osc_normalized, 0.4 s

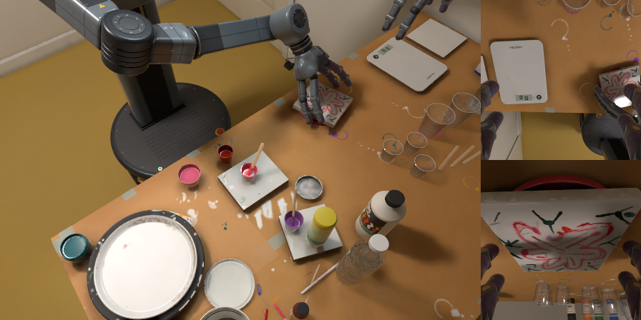R 631 303 783, 59 18 -79, -30 96 0, 151, tips 22 -88 176, 22 88 176, -22 87 176, -22 -87 176. L 680 513 1007, 0 0 -100, 0 -100 0, 151, tips 22 88 176, 22 -88 176, -22 -88 176, -22 88 176. Camera 1039 -319 1573, -43 30 -85, 60 80 -2

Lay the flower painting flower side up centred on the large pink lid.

[-0.105, -0.033, 0.315, 0.000, 0.000, 0.000, -1.00, 0.000, 0.000, 0.000, 0.000, 0.000, 0.000, 0.000, 0.000, 0.000, 0.000, 0.000, 0.000, 0.000, 0.000, 0.000, 0.000, 0.000, 0.000, -1.00, 0.000, 0.000, 0.000, 0.000, 0.000, 0.000, 0.000, 0.000, 0.000, 0.000, 0.000, 0.000]
